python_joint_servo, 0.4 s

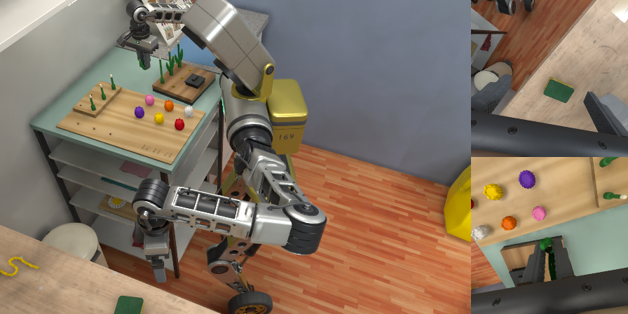R joints 82 80 -64 109 -85 107 -29, 370 -396 176, 0 1 -100, 85 -53 0, 15. L joints 28 114 -15 115 116 -95 17, 291 431 234, 0 0 -100, 0 100 0, 110. Torso joints 414. Base. Camera 211 889 1056, -11 -67 -74, -99 11 5
right.servo_j([1.433, 1.398, -1.123, 1.897, -1.487, 1.869, -0.510])
right.gripper.move(0.015)
left.servo_j([0.495, 1.994, -0.256, 2.001, 2.022, -1.653, 0.292])
left.gripper.move(0.110)
torso.move(0.414)
base.move(0.000, 0.000, 0.000)

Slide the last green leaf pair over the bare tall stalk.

right.servo_j([1.448, 1.593, -1.070, 1.862, -1.454, 1.933, -0.700])
right.gripper.move(0.014)
left.servo_j([0.493, 1.993, -0.254, 2.001, 2.021, -1.653, 0.292])
